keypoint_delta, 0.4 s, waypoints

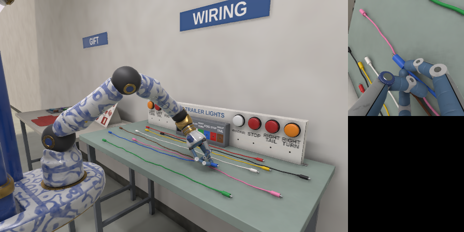R 147 388 822, 50 74 -45, -54 68 50, 13, tips 0 26 110, 9 1 143, -9 1 143. Base. Camera 426, 0 22 98, 100 1 0

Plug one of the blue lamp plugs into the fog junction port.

R482428473531509573538492549t500500500i488499494m513499493
